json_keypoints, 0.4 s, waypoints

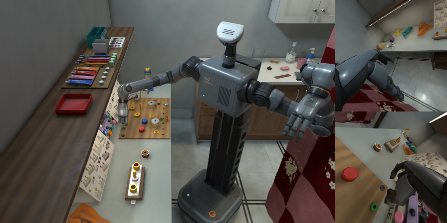R 391 -512 99, 13 -5 -99, 64 77 4, 18, tips 17 23 107, 26 70 109, 6 44 75, -13 40 67. L 266 441 545, 0 0 -100, -100 0 0, 96, tips 17 13 122, 29 -106 123, 6 -107 125, -18 -107 121. Base. Camera 1124 594 1158, -58 -56 -60, -69 72 0
{"right": {"points": [375.8, -505.2, 218.0, 378.8, -526.1, 98.4, 402.9, -497.3, 99.9], "thumb": [17.4, 22.9, 107.4], "index": [26.1, 70.1, 109.4], "middle": [5.6, 43.9, 75.0], "ring": [-13.1, 40.3, 67.0]}, "left": {"points": [265.8, 441.5, 664.9, 207.8, 441.0, 544.9, 323.8, 441.1, 544.9], "thumb": [16.9, 12.7, 121.9], "index": [29.1, -106.0, 123.5], "middle": [5.6, -106.9, 124.6], "ring": [-18.0, -107.0, 121.0]}, "base": [0.0, 0.0, 0.000]}

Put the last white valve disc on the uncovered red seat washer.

{"right": {"points": [296.9, -616.2, 160.0, 305.3, -638.4, 40.9, 323.6, -605.5, 42.0], "thumb": [17.4, 22.9, 107.3], "index": [26.4, 70.2, 109.4], "middle": [5.6, 43.6, 74.2], "ring": [-13.2, 40.3, 67.1]}}
